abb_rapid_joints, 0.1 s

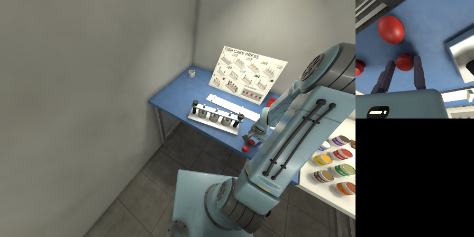R joints 26 30 -3 129 -2 31 -1, 387 -169 23, -8 7 -99, 65 76 0, 43. Torso joints 507. Camera 15 194 638, 61 8 -79, 13 -99 0
MoveAbsJ [26.0,29.8,-2.6,129.0,-2.2,31.4,-0.8], vmax, fine, tool0;
g_MoveTo 42.8;
Set_torso [507.3];

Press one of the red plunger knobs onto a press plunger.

MoveAbsJ [25.9,29.8,-2.6,129.0,-2.2,31.3,-0.6], vmax, fine, tool0;
